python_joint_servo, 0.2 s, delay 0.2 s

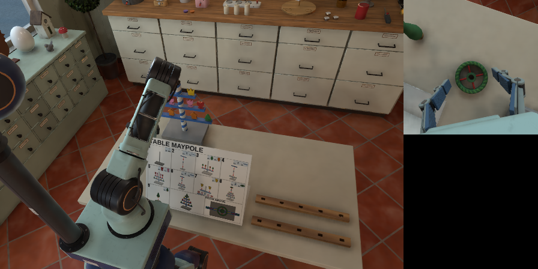R joints 11 57 35 106 -28 32 -90, 443 190 35, -15 21 -97, 81 59 1, 114. Torso joints 372. Base. Camera -293 -397 1065, 64 25 -72, 29 -95 -8
arm.servo_j([0.196, 0.999, 0.604, 1.844, -0.495, 0.564, -1.570])
arm.gripper.move(0.114)
torso.move(0.372)
base.move(0.000, 0.000, 0.000)

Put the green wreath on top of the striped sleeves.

arm.servo_j([0.184, 1.028, 0.586, 1.833, -0.509, 0.542, -1.569])
